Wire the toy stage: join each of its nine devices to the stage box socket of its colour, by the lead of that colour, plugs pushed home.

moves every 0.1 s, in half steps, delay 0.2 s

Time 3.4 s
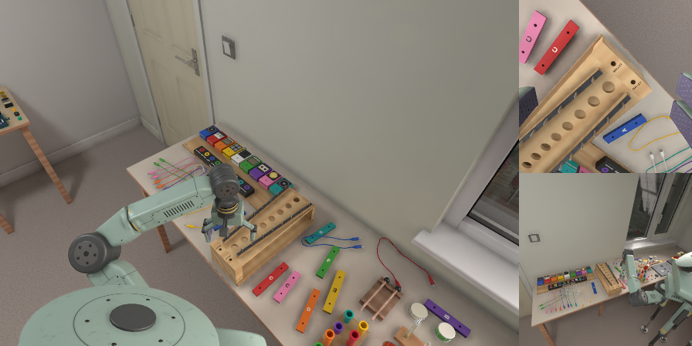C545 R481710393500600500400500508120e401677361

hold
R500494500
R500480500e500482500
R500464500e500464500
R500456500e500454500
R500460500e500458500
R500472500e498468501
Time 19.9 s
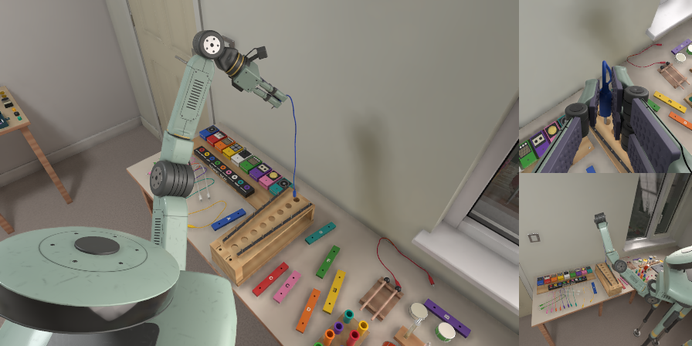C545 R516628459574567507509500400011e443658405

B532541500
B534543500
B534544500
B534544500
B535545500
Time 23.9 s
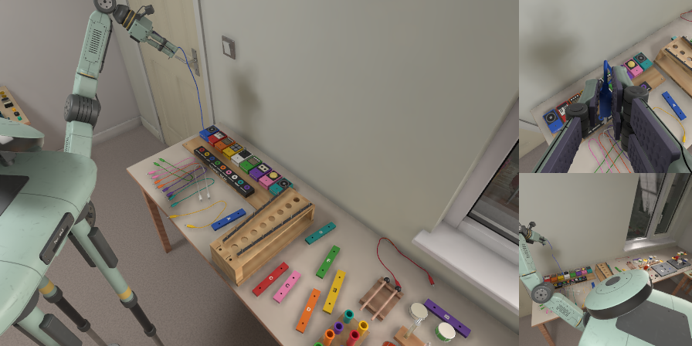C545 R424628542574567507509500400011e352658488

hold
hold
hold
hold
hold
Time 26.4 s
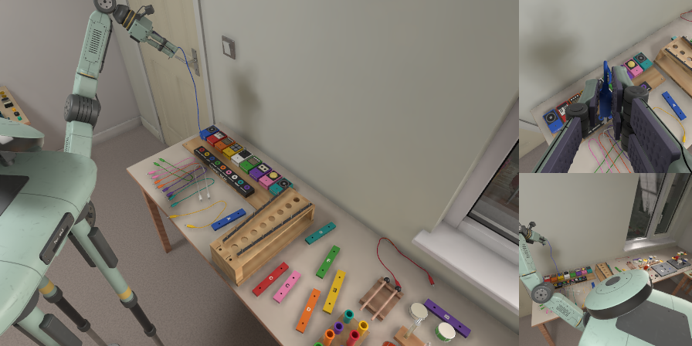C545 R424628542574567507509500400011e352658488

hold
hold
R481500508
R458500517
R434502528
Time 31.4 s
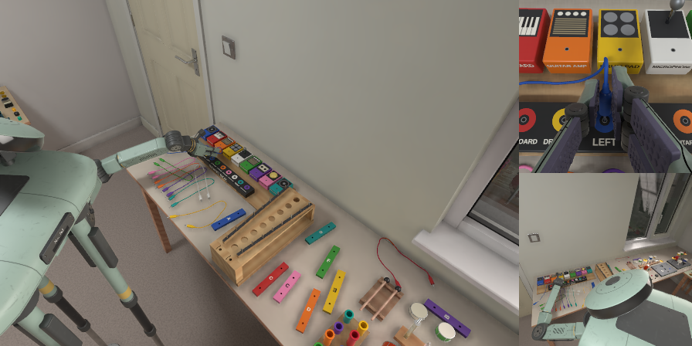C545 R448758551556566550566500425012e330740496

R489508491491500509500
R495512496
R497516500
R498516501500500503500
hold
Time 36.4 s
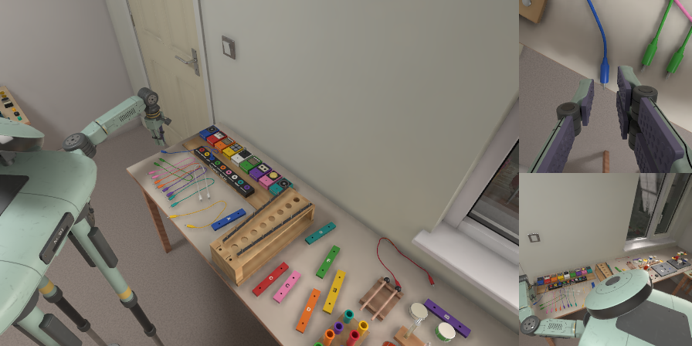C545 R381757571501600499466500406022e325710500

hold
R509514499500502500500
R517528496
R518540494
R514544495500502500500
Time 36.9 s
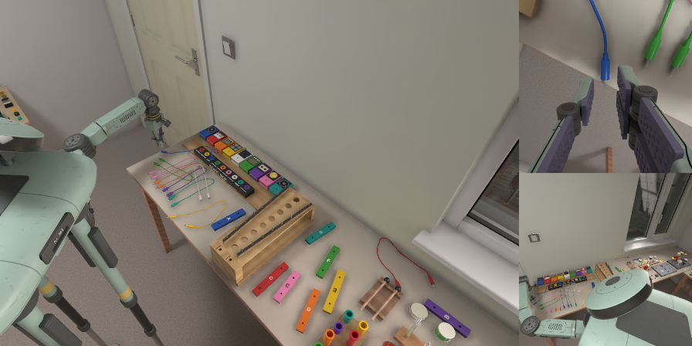C545 R381759571500600500465500406022e325710500

R508542497e502528499
R504536499
R500528500
R500520500
R500512500
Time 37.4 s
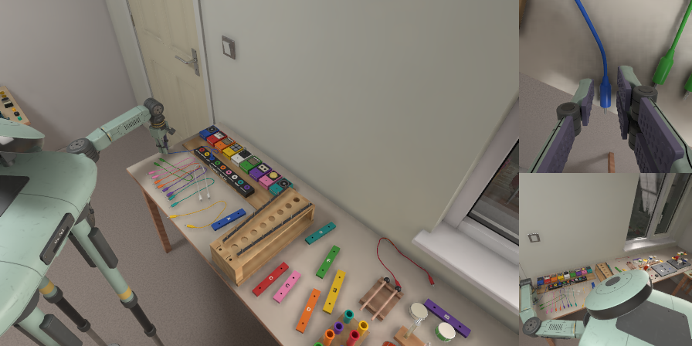C545 R384770570500600500464500407022e326717501

hold
hold
R500498500500500500486
hold
R500500500
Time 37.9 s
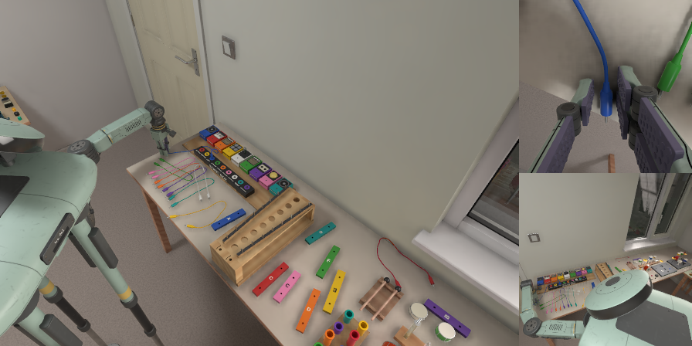C545 R384773570500600500464500407022e326718500

hold
hold
hold
R500500500500500500496
hold
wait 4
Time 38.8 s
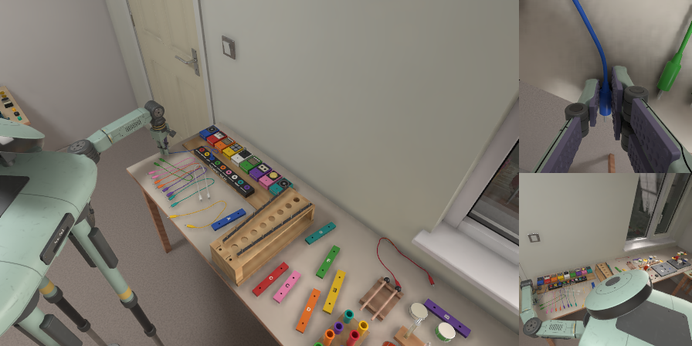C545 R384772570500600500464500407011e326718500

hold
hold
R501480502499496498500
R505454504498492494500
R515426514496482488500
R526410523495472479500
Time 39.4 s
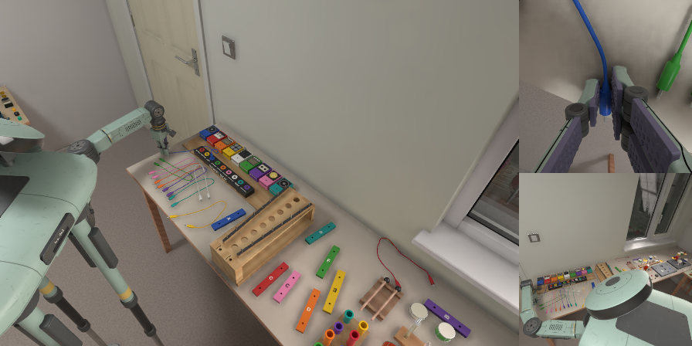C545 R384771570500600500464500407011e326717501

R546400533493462470500
R562398542496456466500
R585408550498452462500
R599426552502450462500
R610446554506448461500
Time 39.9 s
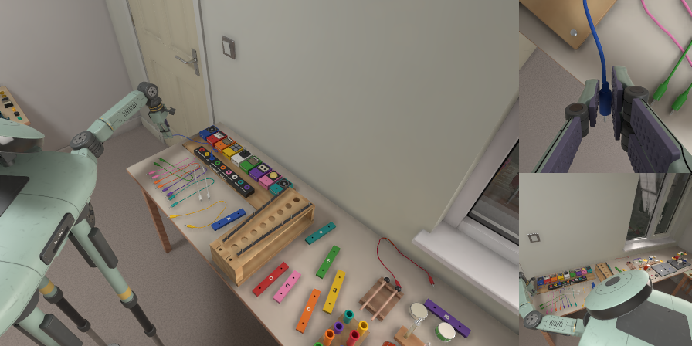C545 R393748577521598498491500400011e334708503

R612464553510450463500
R616480555514448461500
R611494556518448463500
R584520553518454467500
R559546549519460472500e493568497
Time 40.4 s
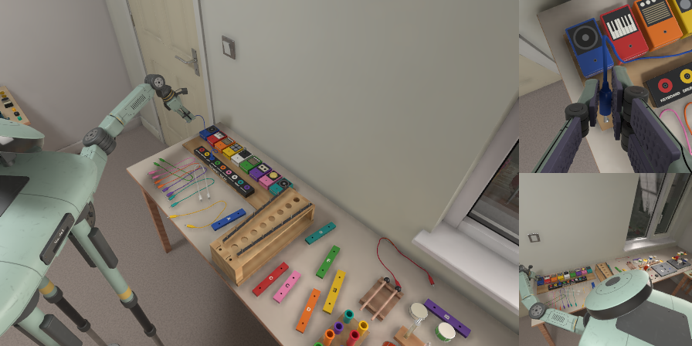C545 R421735591549585519536500407011e346706504

R531570537516468478500
R516580523513476483500
R505570511509488491500
R502554503
R501530502
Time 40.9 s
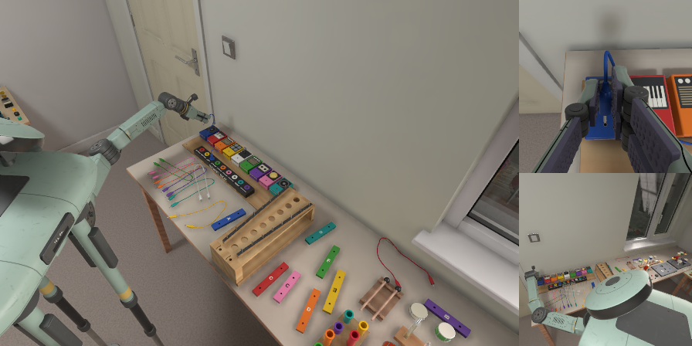C545 R435747601556569547565499424011e345721504

hold
hold
hold
R498512497
R497520495500498500500
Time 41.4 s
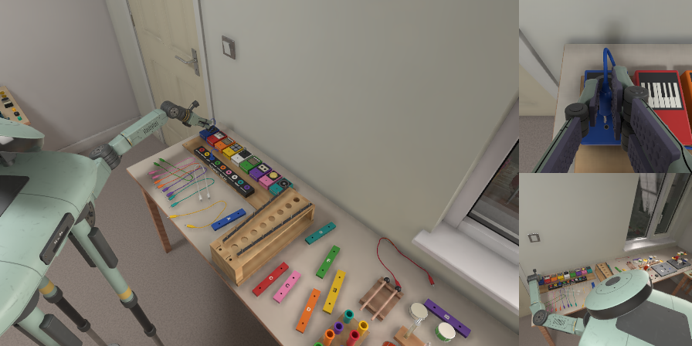C545 R436754602556567549566500425011e344725503

R498524497
R500518497
R498510497
R495504496
R490500493498500501500
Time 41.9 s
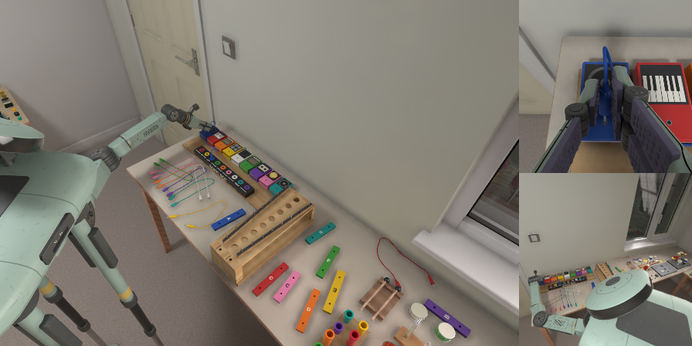C545 R435758601555567549567500425011e343728502

R483498487495500503500
R480498485493500507500
R481502487491500509500
R485506489491500509500
R489510491491500509500
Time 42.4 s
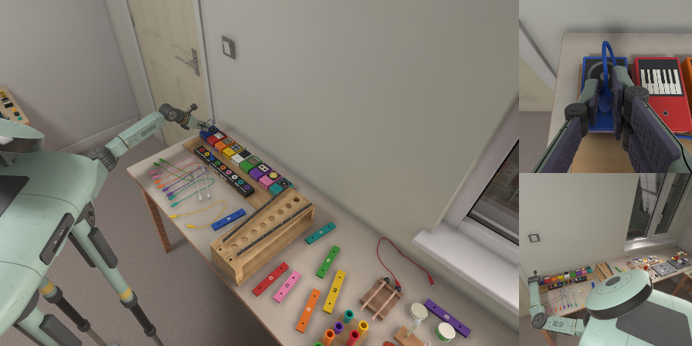C545 R433756599555568549566500425012e341727502

R492514496495500506500
R496518498
R497528500498500501500
R498538501
R498540501
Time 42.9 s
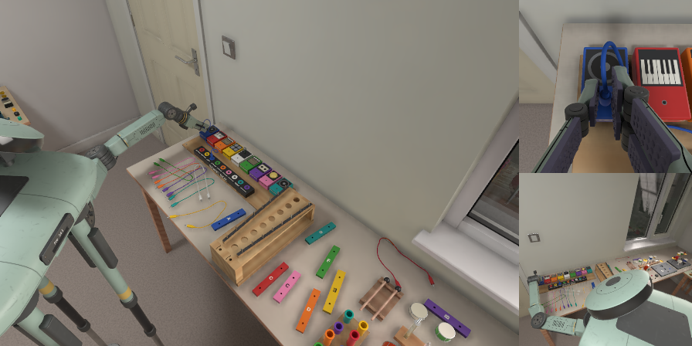C545 R431757598552571547566500425011e340726502

R498546501
R498546501
hold
hold
hold
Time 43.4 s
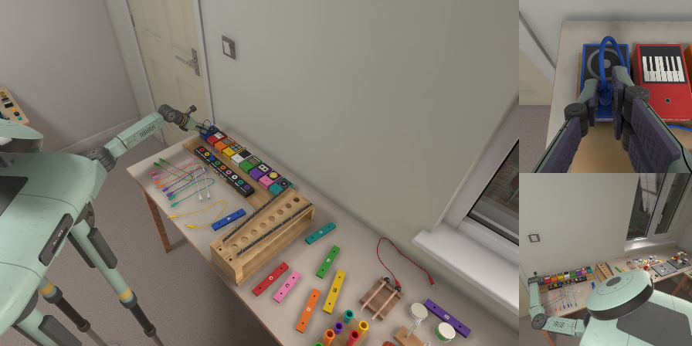C545 R431759598553570547566500425012e339728502

R500522500
R500512500
R497506500
R497502500497500502511
R497500500
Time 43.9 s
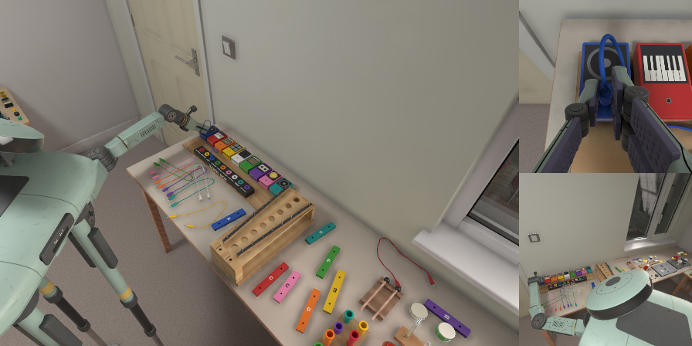C545 R431759598553571547566500425011e340727502

R500498500
hold
hold
hold
R493484493
R487462482500502500500
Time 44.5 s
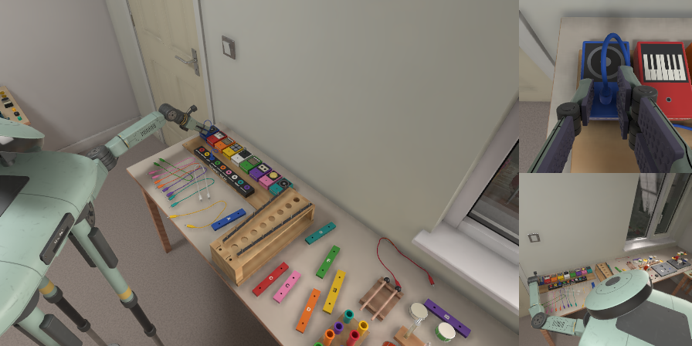C545 R431759598552572546566500425022e340727502

R483438470498510504500
R487426455496522508500
R496424439492538513500
R507430421490552517500
R519448400488562521500
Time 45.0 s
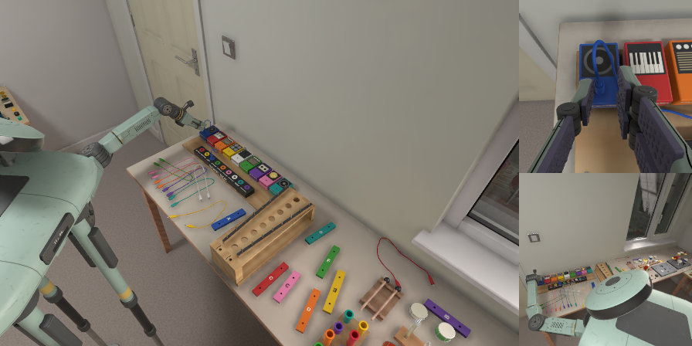C545 R428748592553574541561501420022e335722502

R525468381490568524500
R527486373493568525500
R526496371496568525500
R527504370500568527500
R527508370503568528500e533490506
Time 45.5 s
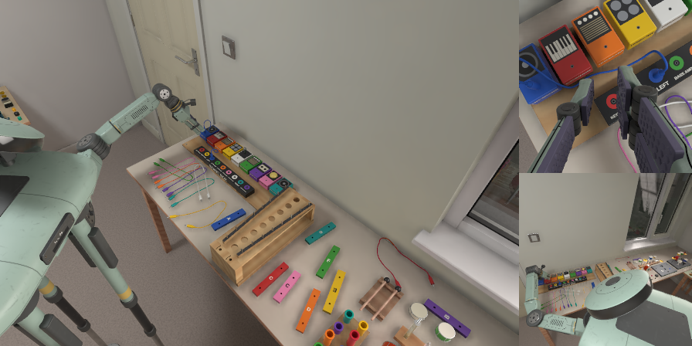C545 R432736565550586507512501401022e337712503

R528512367504570526500
R526516371507570524500
R524522372512570523500
R525530374514568522500
R525540381517568520500e537478500
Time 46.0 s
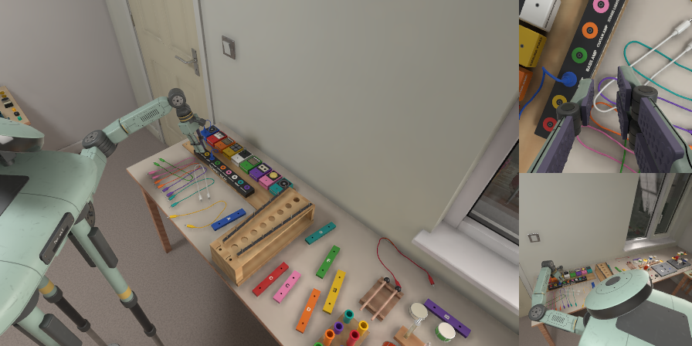C545 R439739532527596487453501412022e344709504

R524550387517566517500e534474500
R520556404517560513500
R517558421514552510500
R510556446512538506500
R506544464508526504500
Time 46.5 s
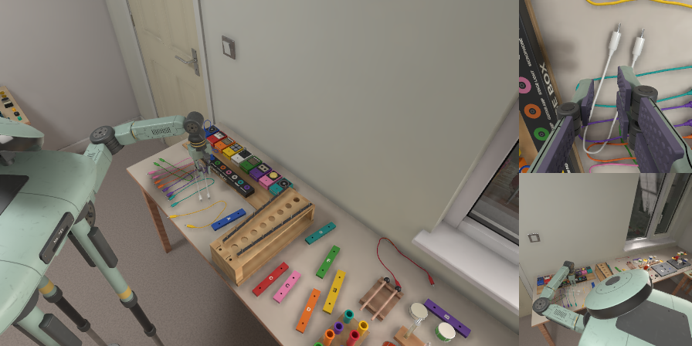C545 R445749502504600494412501453022e353704504

R504524482503512500500
hold
hold
hold
R500500500500488500500
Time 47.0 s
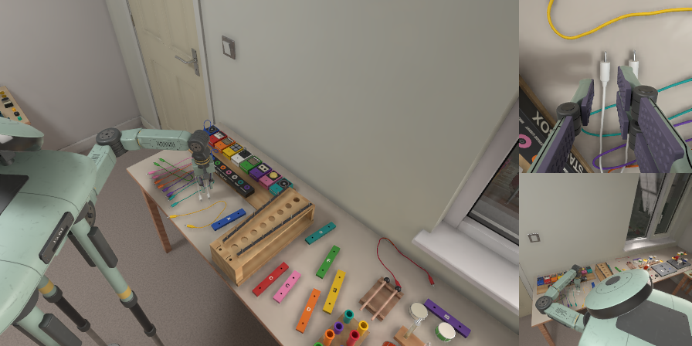C545 R446759494500600500404500472022e357707504

R500500500500474500500
R500500500500458500500
R500500500500446500500
R498500501500436500500
R498500501500430500500
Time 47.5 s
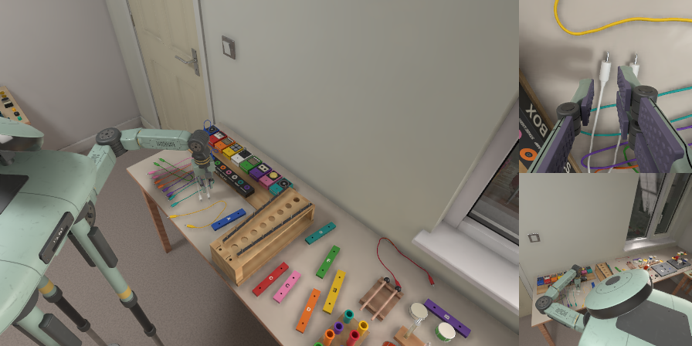C545 R446758494500600500410500457022e357706504

R500500500500426500500
R500500500500424500500
R500500500500424500500e500504500
R500500500500424500500
R500500500500424500500
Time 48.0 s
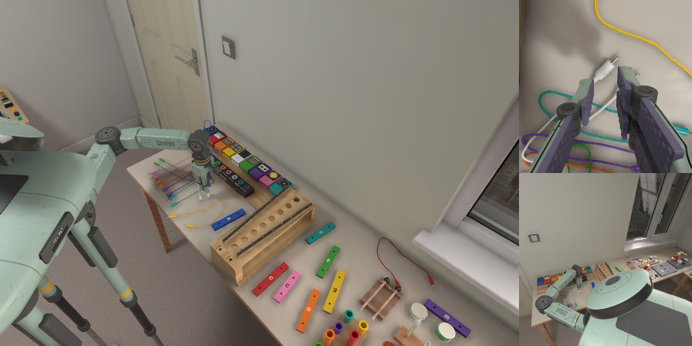C545 R446759494500600500454500411022e357705504

R501500502500424500500
R500500500500424500500
R500500500500424500500
R500500500500424500500
R500500500500424500500
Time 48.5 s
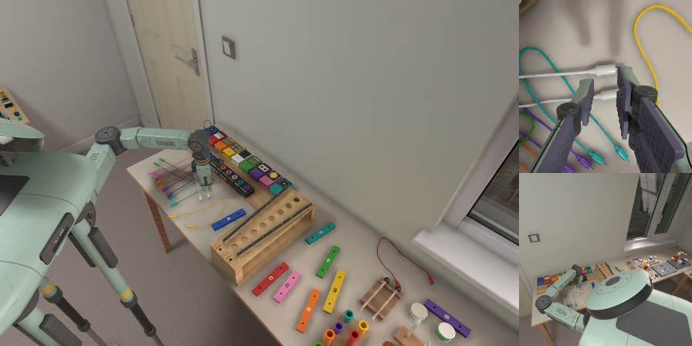C545 R446759494500600500520500402022e357704504

R500500500500426500500
R500500500500424500500e500500500
R500500500500424500500
R500502500500424500500
R500500500500426500500
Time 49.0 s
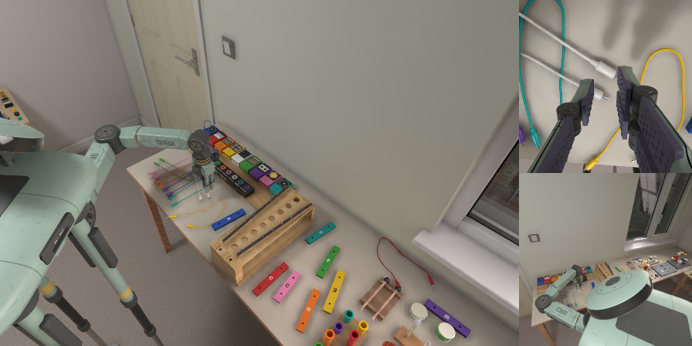C545 R446759494500600500578500437022e357703504

R500500500500426500500
R501500502500430500500
R501500502500440500500
R500500500500454500500e496502501
R499500498500466500500
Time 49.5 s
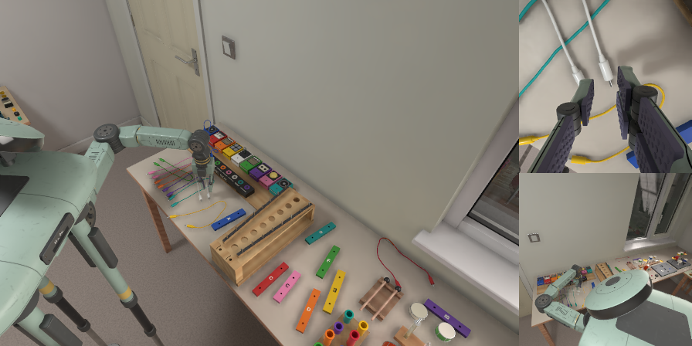C545 R446759494500600500600500499022e357701504

R500500500500482500500
hold
R500500500
R500500500500500500500
R498502501
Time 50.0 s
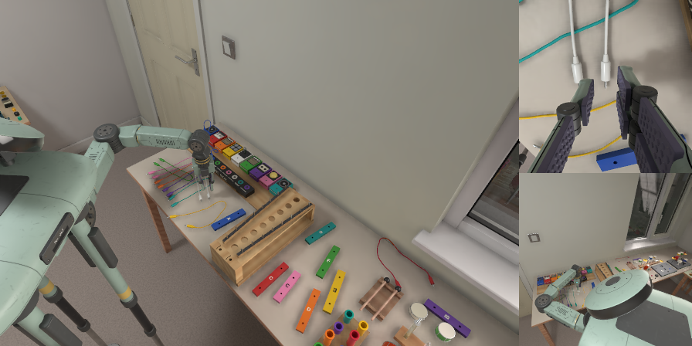C545 R446759494500600500597500525022e357701504

R496514508
R493528515
R494538516
R497542512
R497542507
R498538504
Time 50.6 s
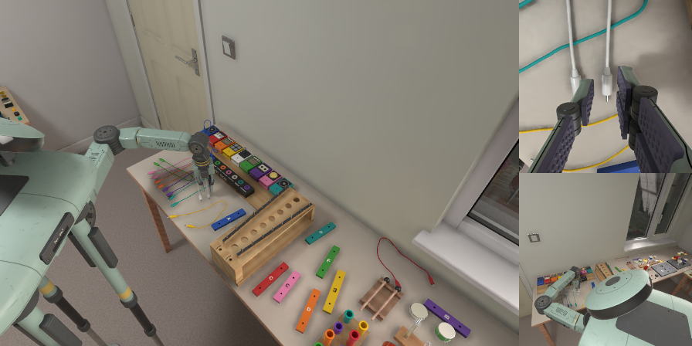C545 R445765497500600500597500525022e355704504

R500528500
R500520500
R500510500
R500504500
hold
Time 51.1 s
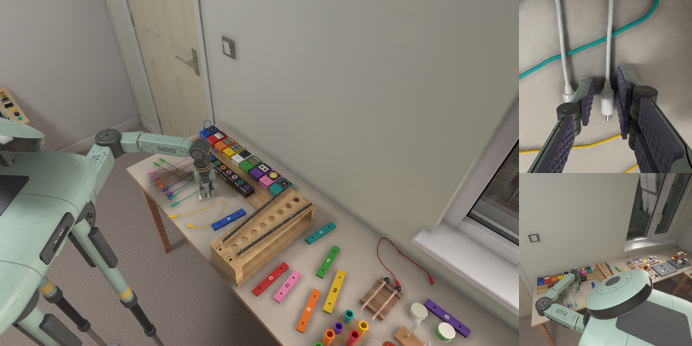C545 R445772497500600500597500525022e355708504

R500500500500500500485
hold
hold
hold
hold
hold
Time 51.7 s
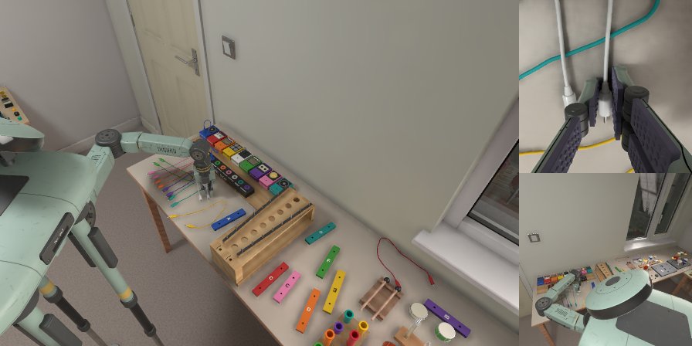C545 R445773497500600500597500525011e355708504

hold
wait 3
R498478501
R496452505502502499500
R491424511506508501500
R484408522510516503500
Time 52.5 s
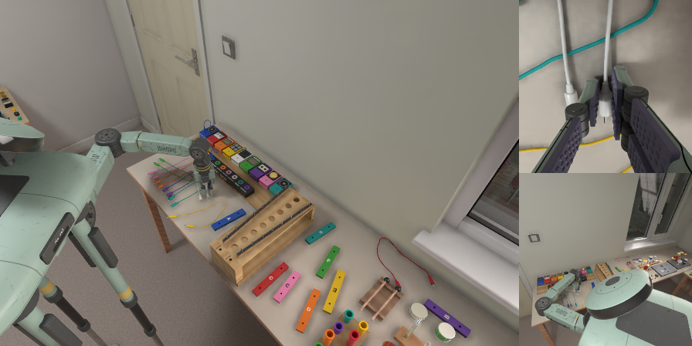C545 R445770498500600500597500525011e355707504

R473392534515528504500e478442494
R465386544521538502500
R457382550526546501500
R452382554527548500500
R454384550528548497500
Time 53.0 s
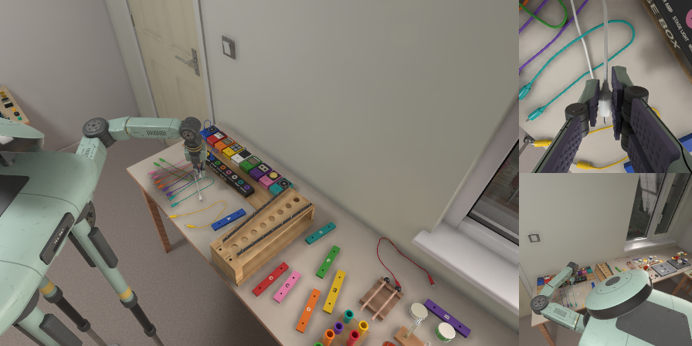C545 R439743506501599513600499502011e350694503

R460378544528550495500
R466372534527550493500e436466477
R471368528525548490500e440478479
R475370523523546488500e446484480
R476368517522546486500e452488481
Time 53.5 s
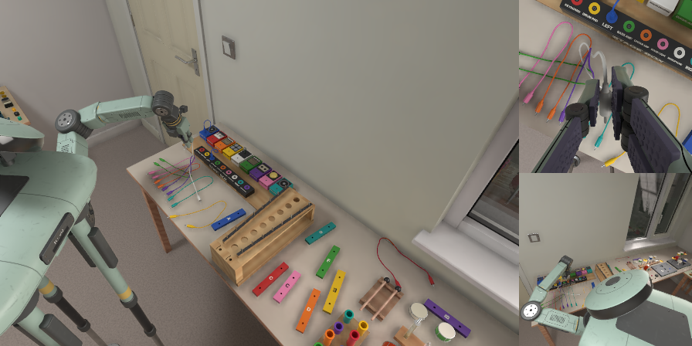C545 R428711517516593534591500458011e333680497

R479366512521546485500e458494483
R481364508519546482500e469498488
R481364501518546480500e480502492
R483368493516546478500e490502497
R489374478514546478500
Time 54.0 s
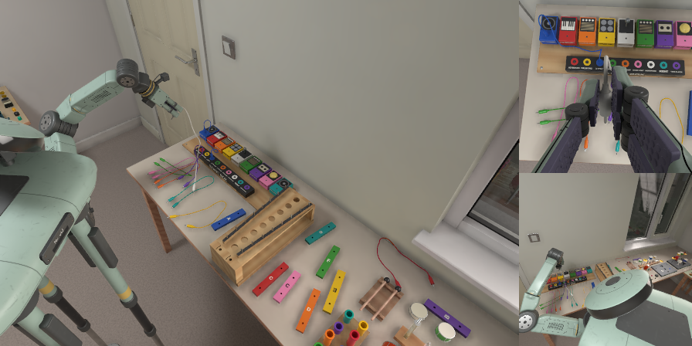C545 R422675520544581538566500425011e321677493

R497382458511544477500
R512410427509532481500
R523438402505520489500
R533464381502510496500e520468493
R536484371e520464490
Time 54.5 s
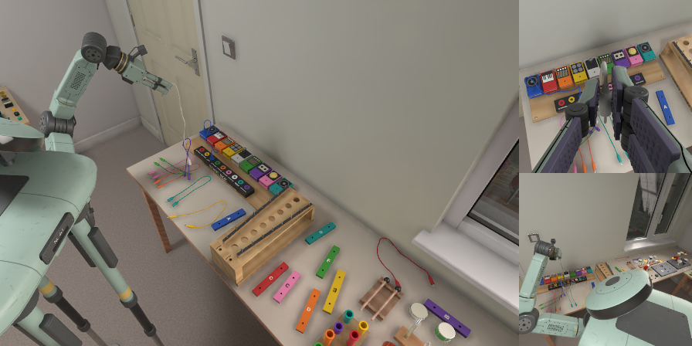C545 R421647509569568527536500407011e321676492

R535512374e513472491
R535538377e510480493
R529570396e504500502
R525600411e499516508
R523618436e493532515
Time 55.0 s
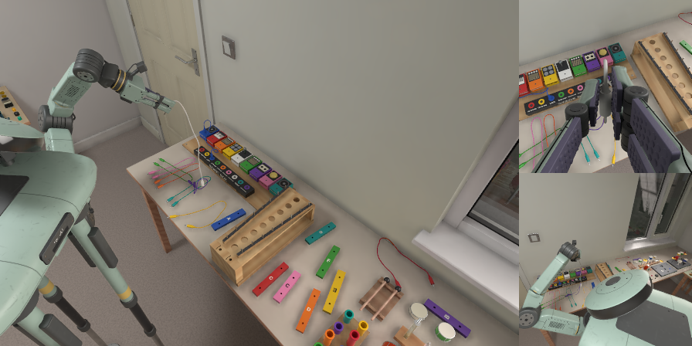C545 R430648477570567525534501406011e325667489

R524626458e493540517
R528632485e495548521
R533628508e499552523
R542622534e502556523
R550616553e506558523
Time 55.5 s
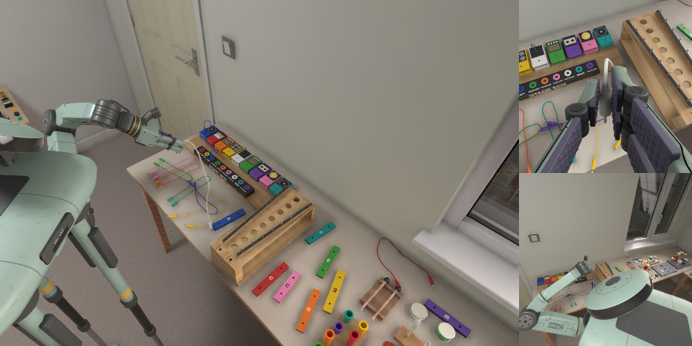C545 R436680465570567525533500406011e324675493

R554606569e514560522
R559598579
R563586585
R568582592
R572576596
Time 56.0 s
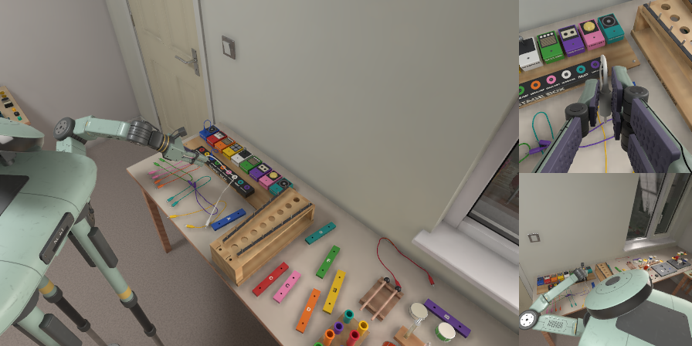C545 R450708480570567524533500406011e327689499

R571570599
R572570601
R569574596
R562584586
R554594575
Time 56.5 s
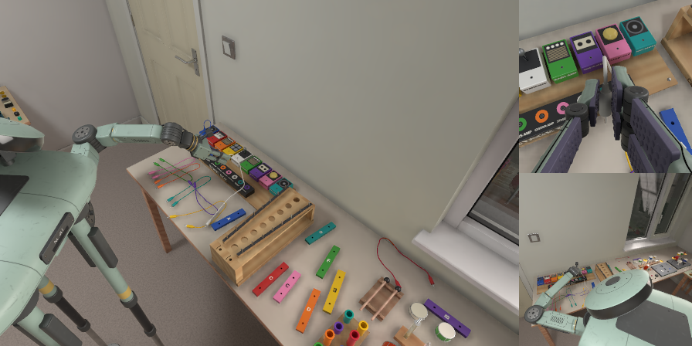C545 R469727504570568524533500405011e337701503

R536598550
R519596530
R506578515
R501556509
R501530504
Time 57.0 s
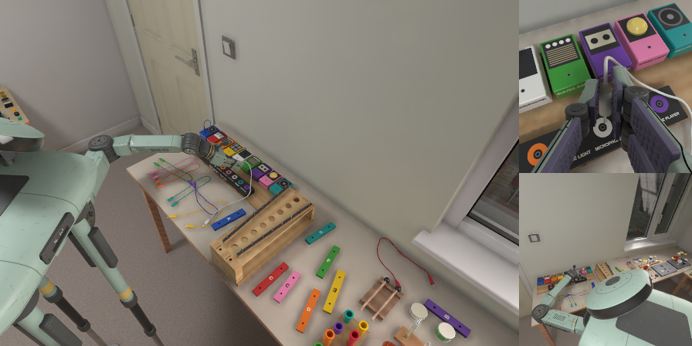C545 R479750517570567524533500406011e346715504

hold
hold
hold
hold
R497510500
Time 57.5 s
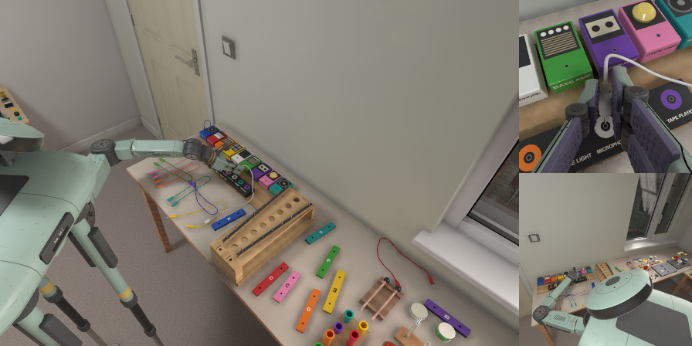C545 R479756518570567525533500406011e346719504

R496520498
R496522498
R499518498
R496512498
R494506499
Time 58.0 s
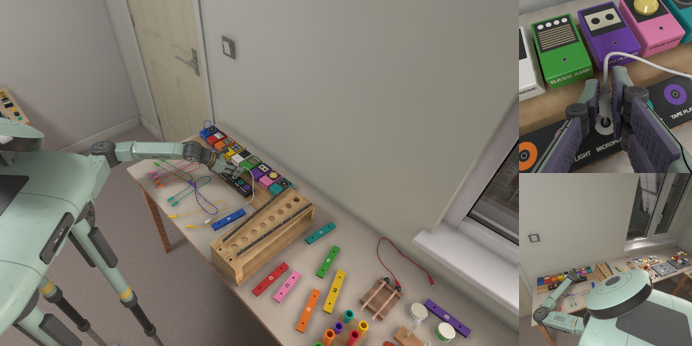C545 R479759518570567525533500406011e346721504

R488502497
R481500494498500504500
R475500493497500510500
R477502492497500512500
R481506494495498513500
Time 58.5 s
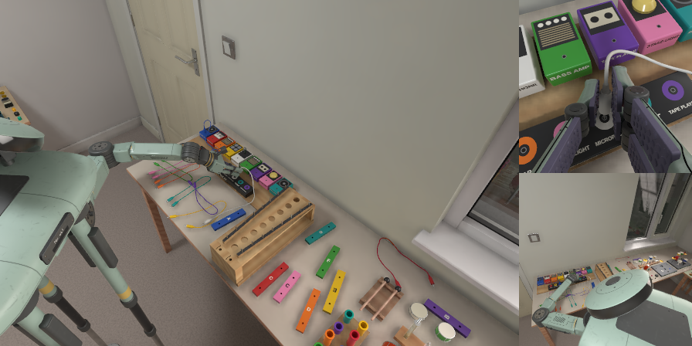C545 R477758517571566524533500406011e344722503

R486510498497498512500
R492514499
R496518501498500504500
R498528501
R498534501
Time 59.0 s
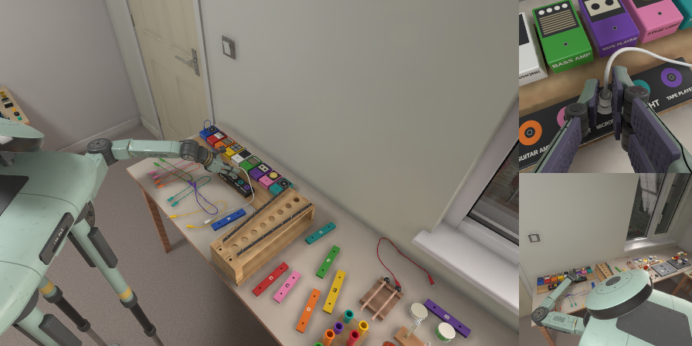C545 R474758516566571524533500406011e343719504

R498540501
R498546501
hold
hold
hold
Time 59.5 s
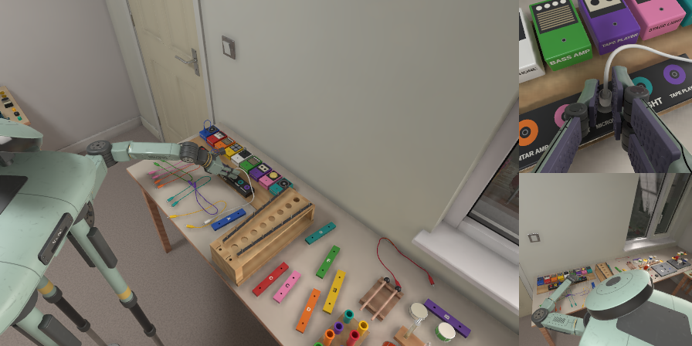C545 R474761516567570524533500406012e343721503

R500530500
R500528500
R500520500
R500512500
R499508498
R497504500498500504511
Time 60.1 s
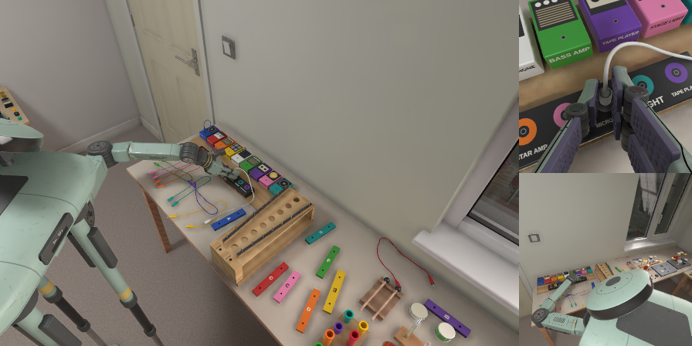C545 R474761516567571524533500406011e343721503

R497502500
hold
hold
hold
hold
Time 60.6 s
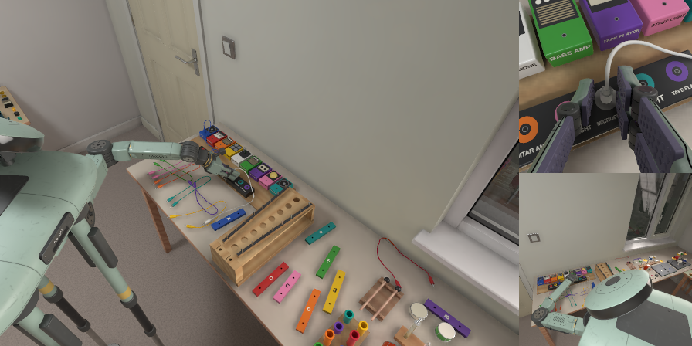C545 R474761516566572523534500406022e343720503

R492486496
R483466490
R473440480499498506497e487454502
R468426469497494512500e495430503
R466414448492490523500
R465414427486486532500
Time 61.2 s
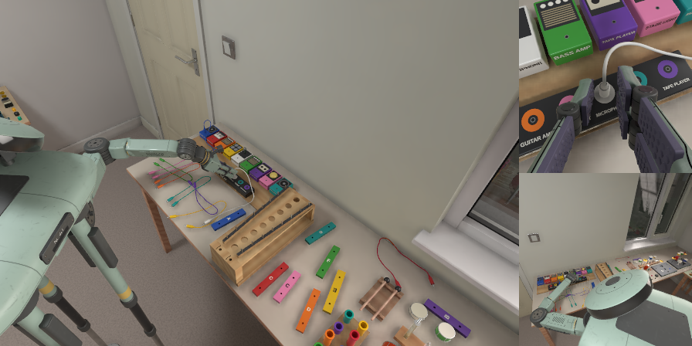C545 R470755514564573523534500406021e341716504

R463436404484484536500
R461464388482482537500
R459496381480482537500
R459518377480484537500
R461544388478484535500
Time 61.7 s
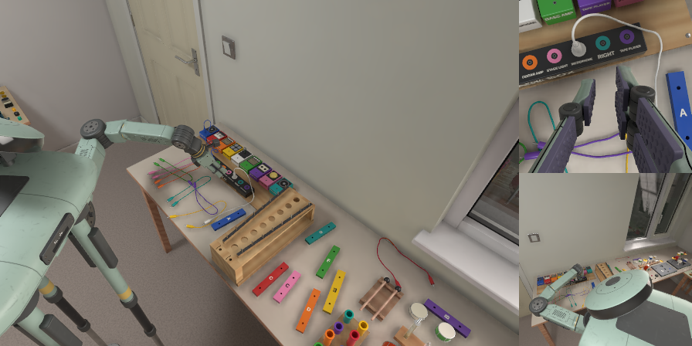C545 R461737494541589521545500411019e349694503

R463562396478484535500
R469572412479484532500
R474572430481486526500
R483560453486490518500
R488544469491496511500
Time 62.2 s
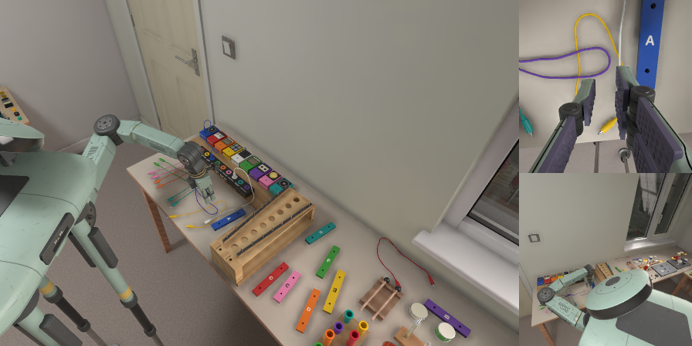C545 R451749466509599507558500419019e364690502

R496526483495498506500
R499510496
hold
hold
R506512505
